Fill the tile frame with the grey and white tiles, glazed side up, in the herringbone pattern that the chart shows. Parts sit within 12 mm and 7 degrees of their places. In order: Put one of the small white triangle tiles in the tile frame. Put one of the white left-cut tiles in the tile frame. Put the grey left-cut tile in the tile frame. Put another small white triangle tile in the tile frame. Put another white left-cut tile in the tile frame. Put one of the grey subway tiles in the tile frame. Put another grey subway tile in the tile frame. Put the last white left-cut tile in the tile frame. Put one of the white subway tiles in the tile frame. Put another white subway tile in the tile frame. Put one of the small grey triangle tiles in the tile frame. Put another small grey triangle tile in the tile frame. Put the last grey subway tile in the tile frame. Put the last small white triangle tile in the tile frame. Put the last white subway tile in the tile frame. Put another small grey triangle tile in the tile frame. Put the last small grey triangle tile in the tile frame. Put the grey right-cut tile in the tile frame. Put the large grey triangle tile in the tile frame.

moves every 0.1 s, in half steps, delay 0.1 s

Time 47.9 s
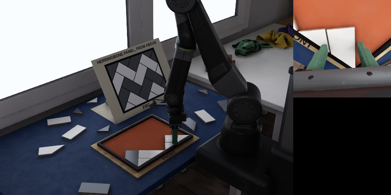C528 R523722566500600501501499600058e526572549

R516482516500508500500
R530478530500516500500
R549480553499528502500
R567486572500538500500
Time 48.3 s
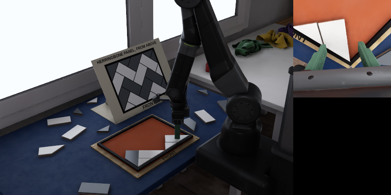C528 R528718571500600500510500600064e533569551

R578494584500544500500
R582498590500546500500
R584500593501548498500
R585500592501548498500
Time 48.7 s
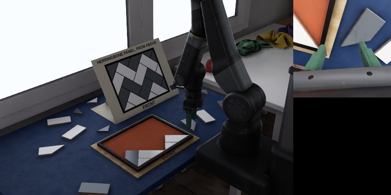C528 R545716590499600499542501591064e544567566

R585500592501548498500
R585500592501548498500
R585502592501548498500
R585504592502550497500
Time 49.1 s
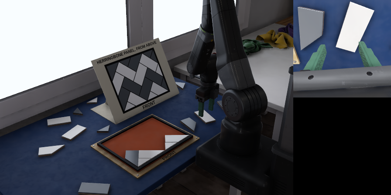C528 R563716610499600499572501570064e557569582

R585506592502550497500
R583508591501548498500
R576508583501542498500
R564508570501536498500
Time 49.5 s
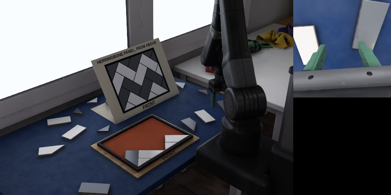C528 R581718629499600499592501539064e570573594

R544506549501526498500
R529504529501516498500
R514502512501508498500
hold
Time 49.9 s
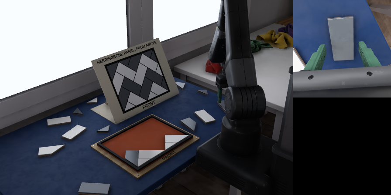C528 R590719639500600500597500523064e577577601

R498498499
hold
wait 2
R498498496
hold
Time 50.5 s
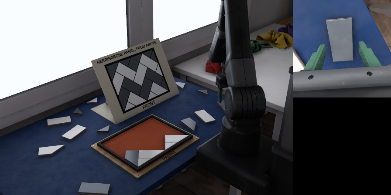C528 R590719639500600500597500523064e577577601

hold
hold
R498510496
R498522496
R498526499
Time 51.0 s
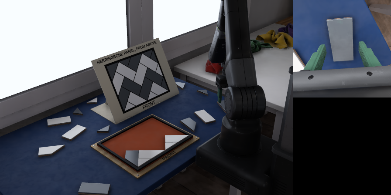C528 R590720639500600500597500523064e577578602

R498524499
R499516497
R499508497500500500481
hold
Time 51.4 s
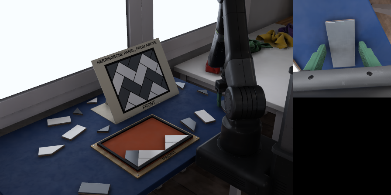C528 R590725639500600500597500523064e576581606

hold
hold
hold
hold
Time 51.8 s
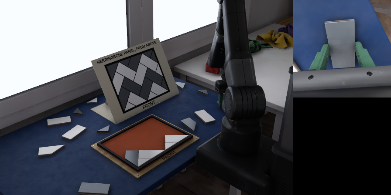C528 R590726639500600500597500523050e576581606

R499496497500500500494
R499488497
R496478495
R484464482
R468454469500502500500
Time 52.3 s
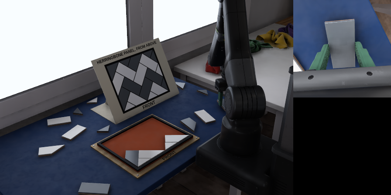C528 R589723638500600499597500523050e576580604

R447458447500506500500
R429472430500506500500
R417486419500506500500
R411494413500508500500
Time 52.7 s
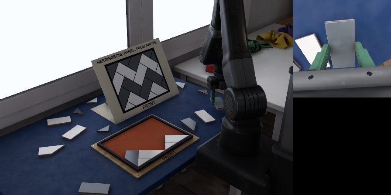C528 R576715626501600500598499519050e570572592

R408498411499508502500
R408500411501508503500
R408500411501508503500
R408498411499506502500
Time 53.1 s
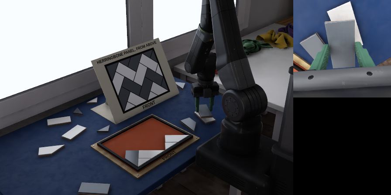C528 R556715607501600501599499513050e557568580

R408498411499506502500
R408500411499508502500
R408502411499508502500
R408504411499508502500
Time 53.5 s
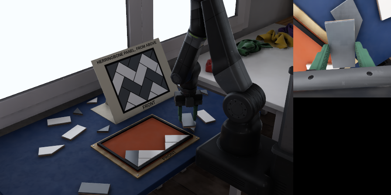C528 R536715588501600501600499507050e544567565

R408508411499508502500
R410512412497506501500
R419512420497506501500
R430512433498506503500
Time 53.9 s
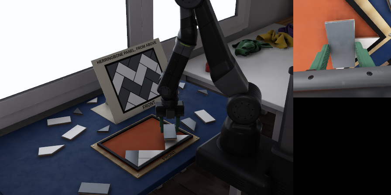C528 R516717569501600501600499502050e533569550

R449510453499504502500
R469506471499502502500
R485502487
hold
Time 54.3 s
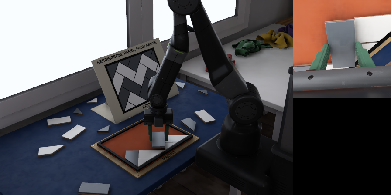C528 R507719560500600500600500499050e527571542

hold
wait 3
R503498502
hold
R503500502
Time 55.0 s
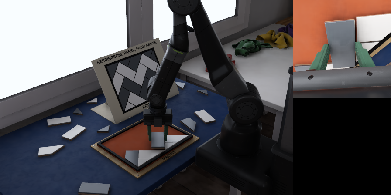C528 R506719560500600500600500499050e527571542

hold
hold
hold
R503500499500502500500
R503504499
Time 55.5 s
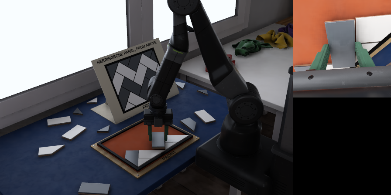C528 R507719560500600500600500499050e526572542

R503506499
R503508499
R503508499
R503506499
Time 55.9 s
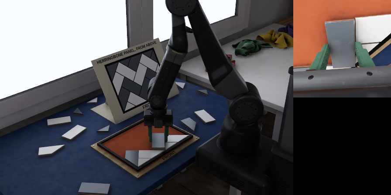C528 R507720560500600500600500499050e525573542

R503504499500500500510
R503500499500500500508
hold
hold
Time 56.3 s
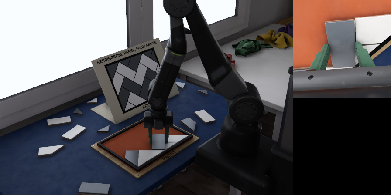C528 R507722560500600500600500499050e523574542

hold
hold
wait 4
R502496501
R499490497500498500506
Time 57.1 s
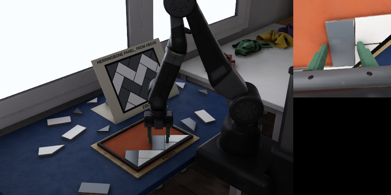C528 R507721560500600500600500499058e523573542

R487482484500490500500
R474478468500478500500
R454482447500464500500
R437488428500452500500
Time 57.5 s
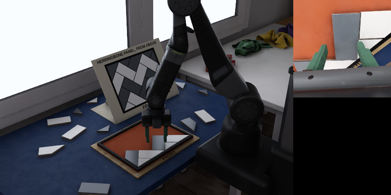C528 R504718556500600500600500507063e527571539

R426494416500444500500
R421498410500440500500
R419500409497438501500
R419500409497438501500
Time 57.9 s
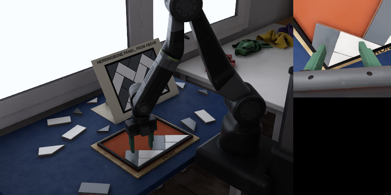C528 R488717539500600501589499546064e524573527

R418500410499438502500
R418502408499438502500
R419504409498438499500
R420506412498438499500
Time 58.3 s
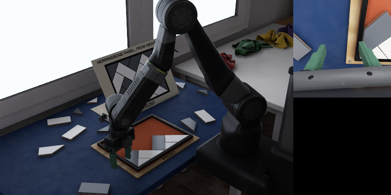C528 R470717518500600501558500582064e518579516

R427508419499444502500
R441508431499454502500
R458506452499468502500
R476504471499480502500
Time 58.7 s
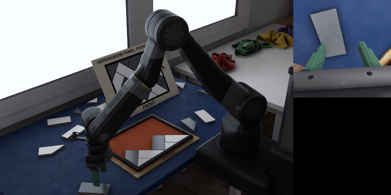C528 R454719500501600501519499598064e511588507

R491500489
R497498498500498500500
hold
R502500501
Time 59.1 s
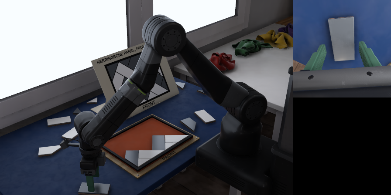C528 R450719496500600501510499600064e510590505

hold
R502510504
R501520506
R501524503
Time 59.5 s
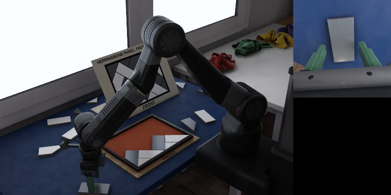C528 R450721497500600501510499600064e509591505

R502524501
R502516501
R502506501499500502481
R502500501
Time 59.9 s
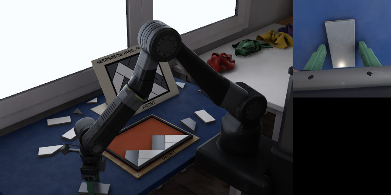C528 R450726497500600500510500600064e507594504

hold
hold
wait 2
R502498501500500500494
R502490501
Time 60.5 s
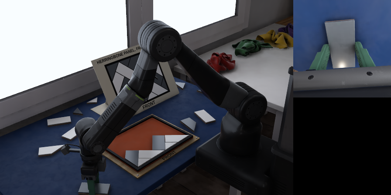C528 R450726497500600500510500600050e507594504

R504478505
R512462518
R524452536500498500500
R538458557
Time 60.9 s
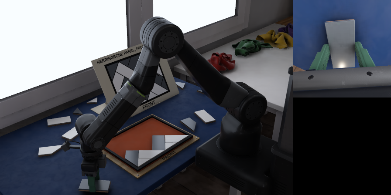C528 R451721499500600500510500600050e509591506

R552472576500496500500
R560486589501496498500
R565494597501496498500
R565500600500496500500
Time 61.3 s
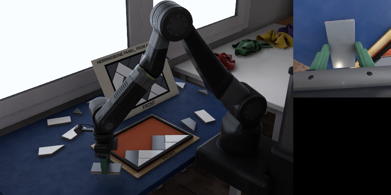C528 R461715514500600500507500600050e516581515

R568502599500496500500
R568506599501496498500
R565510597501496498500
R559512588502496501500
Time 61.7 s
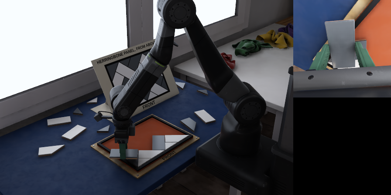C528 R476716536500600499504501600050e520576527

R550510575502496501500
R537508552
R522504532
R512500515
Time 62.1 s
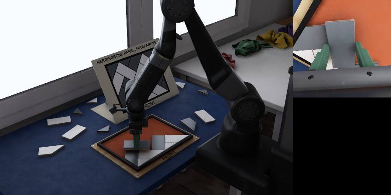C528 R486718552500600500501500600050e521575536

hold
hold
hold
R503502499
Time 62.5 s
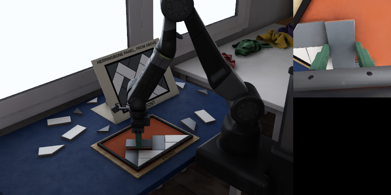C528 R487719554500600500501500600050e521575537

R501504498
R501506498
R503508499
R503508499
